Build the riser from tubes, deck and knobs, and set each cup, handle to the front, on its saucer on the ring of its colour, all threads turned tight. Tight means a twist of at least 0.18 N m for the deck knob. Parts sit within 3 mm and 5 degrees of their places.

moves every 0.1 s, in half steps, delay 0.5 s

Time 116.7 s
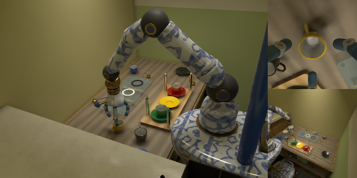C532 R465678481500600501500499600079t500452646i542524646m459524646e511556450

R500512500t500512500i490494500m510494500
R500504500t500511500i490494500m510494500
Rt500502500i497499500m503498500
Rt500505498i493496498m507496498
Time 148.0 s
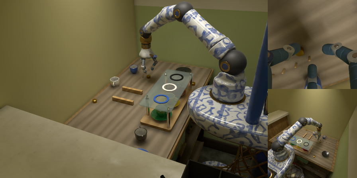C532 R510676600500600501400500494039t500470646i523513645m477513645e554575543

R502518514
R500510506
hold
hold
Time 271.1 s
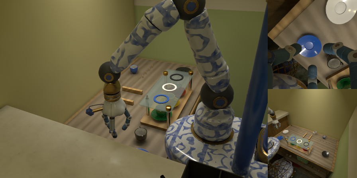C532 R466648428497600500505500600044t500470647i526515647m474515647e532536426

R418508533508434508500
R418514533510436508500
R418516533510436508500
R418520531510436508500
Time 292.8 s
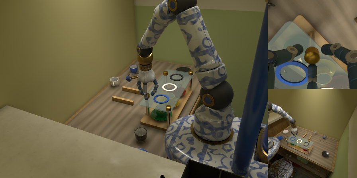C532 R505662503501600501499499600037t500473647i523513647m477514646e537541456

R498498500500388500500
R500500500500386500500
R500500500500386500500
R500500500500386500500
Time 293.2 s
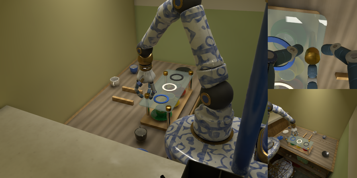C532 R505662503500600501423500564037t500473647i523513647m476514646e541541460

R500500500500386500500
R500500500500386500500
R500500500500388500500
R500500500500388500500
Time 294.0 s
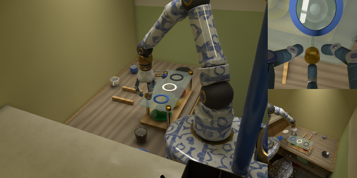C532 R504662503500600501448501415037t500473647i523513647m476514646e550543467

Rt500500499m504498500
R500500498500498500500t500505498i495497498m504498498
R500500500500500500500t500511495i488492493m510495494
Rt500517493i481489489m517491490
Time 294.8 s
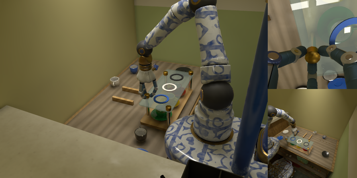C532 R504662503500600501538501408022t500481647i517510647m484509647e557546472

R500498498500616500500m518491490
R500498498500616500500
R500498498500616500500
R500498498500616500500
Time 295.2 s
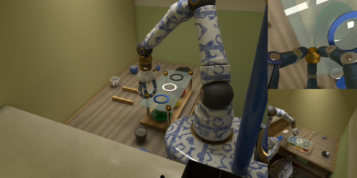C532 R504662503500600501505501400020t500482646i516510647m484508646e555545470

R500498498500616500500
R500498498500616500500
R500498498500614500500
R500498498500614500500i482487489
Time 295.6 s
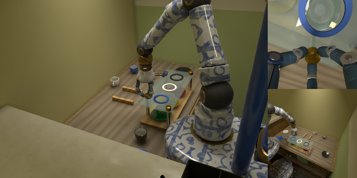C532 R504662503500600501428501431020t500483646i516510647m484508646e549543466

R500498500500614500500
R498498500500614502500
R498498500500614502500
R498498500500614500500
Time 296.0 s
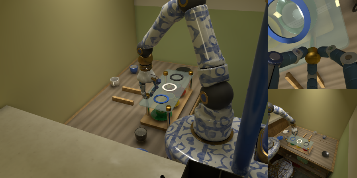C532 R505662503501600501401501510020t500483646i516510647m484509646e544542462

R498498500500614500500
R498498500500614500500e486498490
R500498500500612500500
R500498502502612500500
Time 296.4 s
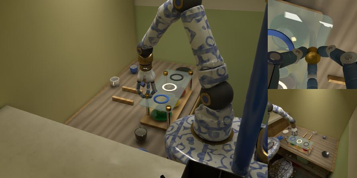C532 R505662503500600500443500582020t500483646i516509647m485509646e540541459

R500498502502614500500
R500498502500614500500
R500498502500614500500
R500498502500614500500
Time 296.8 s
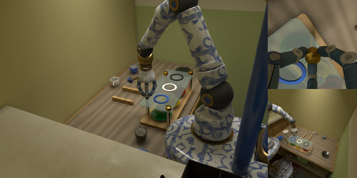C532 R505662503500600500525500597020t500483646i516509647m485509646e536541456

R500500502500614500500t500512495i485490492m513493493
R500500502500614498500t500504499i495497498m505498498
R502498502500606498500t500499500i501500500m499500500
R502500502502564500500t500499500m499501500
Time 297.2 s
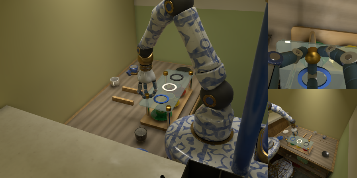C532 R504662503500600500589500545020t500483646i516509647m485509646e531541453

R502500502502522500500t500498499i502501499m499501499
Rt500498499m499501499
R500500500t500496499i505503500m497502499
Rt500495500i504502500m496502500
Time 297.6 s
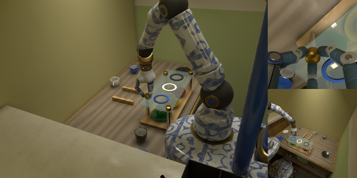C532 R504662503500600500593500464022t500481647i517510647m483509647e526542449

R500500498500492500500t500497500
R500500500500454500500t500497500i503502500m497502500
R500500500500410500500t500498500m498501500
R500500500500390498500
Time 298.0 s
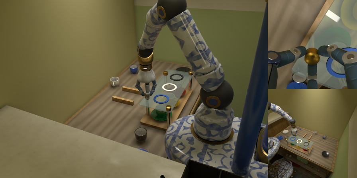C532 R504662503500600501589500454027t500478646i519511646m481511646e526543449

R500498500500388498500
R500498500498386500500e530496520
R500500500498386500500
R502500500500388500500
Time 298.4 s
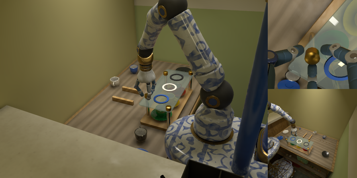C532 R504663503500600501599500488036t500474646i523513646m477513646e528542450

R500498498500388500500
R500498500500388500500
R500500502500386500500
R500500500500386500500
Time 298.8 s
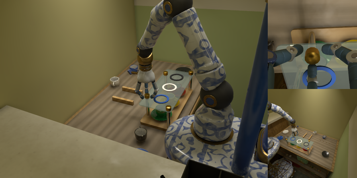C532 R504662503501600501574499567038t500473646i524514647m477513646e533541454

R500500500498388500500
R500500500498388500500
R500500500500388500500
R500498498500388500500
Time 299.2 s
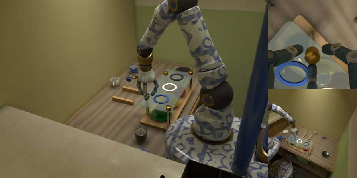C532 R504662503500600501499499600038t500473646i524514647m477513646e537541456

R500498500500388500500
R500500500500386500500
R500500500500386500500
R500500500500388500500e526506522
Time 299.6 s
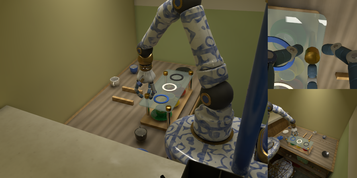C532 R504662503500600501424500565038t500473646i524514647m477513646e541541460

R500500500500388500500
R500500500500386500500
R500500498500386500500
R500500500500388500500
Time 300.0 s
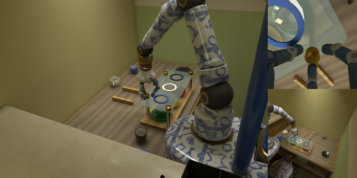C532 R504662503500600501401500485038t500473646i524514647m477513646e545542463

R500500500500388500500t500502500i498499500m501500500
R500500500500388500500t500508500i493496500m506497500
R500500500500396500500t500511500i490494500m509495500
R500498500500434500500t500503500i498499499m502499500
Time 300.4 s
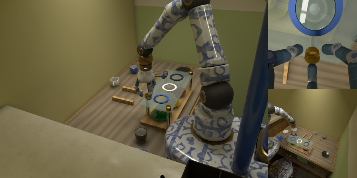C532 R504662503500600501447501415038t500473646i524514647m477513646e551543467

Rt500503498i494497497m505497498
Rt500508495i489493493m510494494
Rt500514493i482489490m517490490
R500500500500508502500t500509496i489493495m510494495
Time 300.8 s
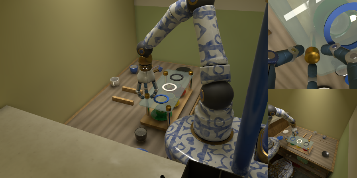C532 R504662503501600501526500404027t500479647i519511647m481511646e556545472

R500498500500548500500
R500498500500590500500i489494495
R500498500500610500500t500509496i488493494m511494494
R500498500500614500500t500511495i486492492m512493493
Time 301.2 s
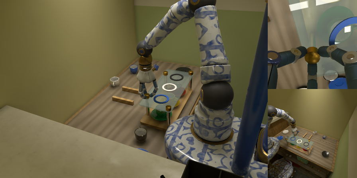C532 R504663503501600500536500407021t500481645i516509645m484509645e557546472

R500498500500614500500t500512494i485491491m514491492
R500498498500612500500
R500498498500612500500
R500498500500614500500
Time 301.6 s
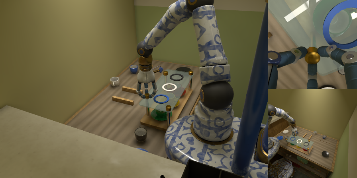C532 R504663503500600501481501402021t500481645i516509645m484509645e553544469

R500498500500614500500
R500498498500612500500e484496488
R500498498500612500500
R500498500498614500500
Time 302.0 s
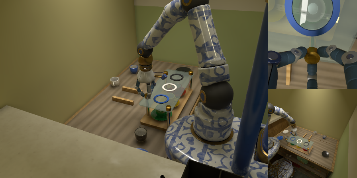C532 R504663503500600501413500450020t500481645i516509645m484508645e547542465

R500498498500614500500
R500498498500614500500
R500498500500614500500
R500498500500612500500
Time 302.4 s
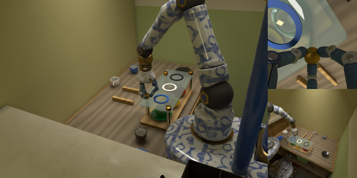C532 R504663503500600501405500533020t500481645i516509645m484508645e543541462

R500498500500612500500
R500498500500614500500
R500498500502614500500
R500498500502612500500t500512495i486490492
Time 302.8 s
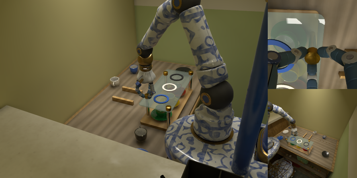C532 R504663503501600500463500593020t500481645i516509645m484508645e538541458

R500498500500612500500
R500498500500614500500
R500498500500614500500e484502488
R500498500500612500500t500509496i489493494m511494494
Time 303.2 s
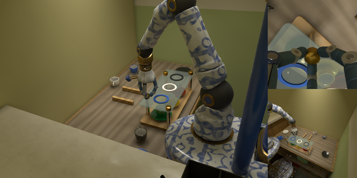C532 R505663503501600500546499589020t500481645i516509645m484508645e534541455

R500498502500612500500t500503498i496497498m504498498
R500498502500604498500t500499500i501500500m499500500
R500498502500566498500t500499500i501501500m499500500
R500498500502524500500t500498500i501501500m499500500
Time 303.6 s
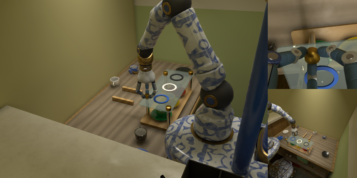C532 R504663503500600500597500523020t500481645i516509645m484509645e530542452

Ri501501500m499500500
R500500500
R500500500500492498500t500498500i502501500m499501500
R500500500500450498500t500498500m498501500
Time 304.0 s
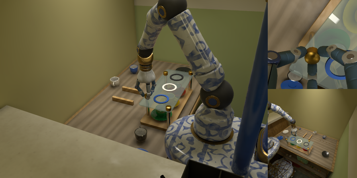C532 R504663503500600500589500455024t500480646i518510646m482510645e525543449

R500500500500404500500
R500500500498384500500t500498500i502502500m498501500
R500500500498382500500t500497501i503502501m497502501
R500498500500382500500
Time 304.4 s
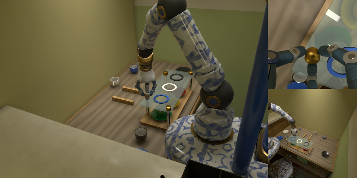C532 R504663503500600501589500455027t500478645i519510646m481510645e525543449

R502498500500382502500m498502501
R500500500500380500500
R500500500500380500500t500499500i501501500
R500500500500382500500
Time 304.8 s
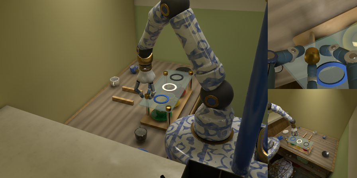C532 R504663503501600500595499533032t500475646i521512646m479511645e530542452

R500500500500382500500
R500498500500382500500m499500500e528500520
R500498500498382500500
R500500500498380500500
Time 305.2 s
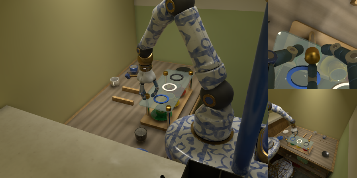C532 R504663503501600501533499594036t500474646i523513646m477513646e534541455

R500500500500380500500
R500500500500382500500
R500500500500382500500
R500500500500382500500
